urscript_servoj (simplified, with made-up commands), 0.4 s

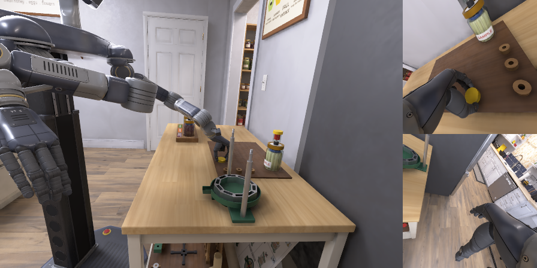R joints -11 78 84 131 -47 -107 -92, 321 -398 208, 0 0 -100, 96 -30 0, 96, tips 15 -12 123, 21 106 124, 4 106 125, -13 107 122, -28 104 102. L joints 38 62 -93 75 26 -75 86, 594 239 25, 0 0 -100, -79 -61 0, 35, tips 15 -21 124, 24 -71 125, 6 -70 125, -10 -40 64, -21 -39 58. Torso joints 593. Base. Camera 661 -646 406, -19 94 -28, 98 21 5
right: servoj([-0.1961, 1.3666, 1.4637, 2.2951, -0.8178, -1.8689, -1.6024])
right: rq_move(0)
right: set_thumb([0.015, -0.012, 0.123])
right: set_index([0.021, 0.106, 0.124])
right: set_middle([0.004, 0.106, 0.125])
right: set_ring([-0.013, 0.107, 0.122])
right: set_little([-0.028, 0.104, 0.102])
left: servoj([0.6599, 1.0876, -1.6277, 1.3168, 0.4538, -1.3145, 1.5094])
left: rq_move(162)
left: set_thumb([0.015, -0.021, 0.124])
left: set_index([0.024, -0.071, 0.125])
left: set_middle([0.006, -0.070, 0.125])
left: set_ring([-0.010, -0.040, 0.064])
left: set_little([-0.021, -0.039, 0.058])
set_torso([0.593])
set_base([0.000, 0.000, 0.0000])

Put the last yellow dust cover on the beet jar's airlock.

right: servoj([-0.1956, 1.3673, 1.4621, 2.2957, -0.8191, -1.8703, -1.6028])
left: servoj([0.8129, 1.1294, -1.6143, 1.5059, 0.4821, -1.4639, 1.5423])
left: rq_move(204)
left: set_thumb([0.017, -0.042, 0.120])
left: set_index([0.023, -0.059, 0.123])
left: set_middle([0.006, -0.059, 0.122])
left: set_ring([-0.010, -0.040, 0.060])
left: set_little([-0.020, -0.039, 0.055])
set_base([0.000, 0.000, 0.0003])
